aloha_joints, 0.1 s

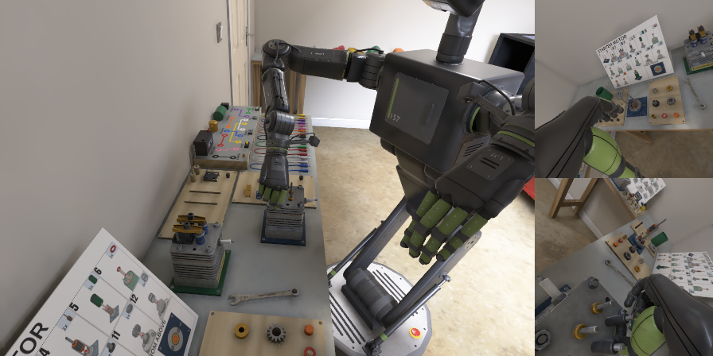R joints 97 38 -116 110 68 -30 13, 470 -55 114, 18 -3 -98, 37 93 4, 12, tips 17 28 107, 17 67 108, 6 43 74, -10 40 65, -21 39 59. L joints 54 71 -16 123 76 -102 37, 405 344 339, 0 0 -100, -100 0 0, 96, tips 15 12 123, 21 -106 124, 4 -106 125, -13 -107 122, -28 -104 102. Torso joints 444. Base. Camera 780 530 652, -36 -74 -56, -90 43 2
[0.950, 1.237, -0.275, 2.151, 1.326, -1.780, 0.652, 1.00, 0.015, 0.012, 0.123, 0.021, -0.106, 0.124, 0.004, -0.106, 0.125, -0.013, -0.107, 0.122, -0.028, -0.104, 0.102, 1.693, 0.666, -2.024, 1.914, 1.188, -0.524, 0.229, 0.13, 0.017, 0.028, 0.107, 0.017, 0.067, 0.108, 0.006, 0.043, 0.074, -0.010, 0.040, 0.065, -0.021, 0.039, 0.059, 0.444, 0.000, 0.000, 0.000]

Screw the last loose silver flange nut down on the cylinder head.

[0.950, 1.237, -0.275, 2.151, 1.326, -1.780, 0.652, 1.00, 0.015, 0.012, 0.123, 0.021, -0.106, 0.124, 0.004, -0.106, 0.125, -0.013, -0.107, 0.122, -0.028, -0.104, 0.102, 1.696, 0.665, -2.028, 1.911, 1.204, -0.518, 0.210, 0.13, 0.017, 0.028, 0.107, 0.017, 0.067, 0.108, 0.006, 0.043, 0.074, -0.010, 0.040, 0.066, -0.021, 0.039, 0.059, 0.444, 0.000, 0.000, 0.000]
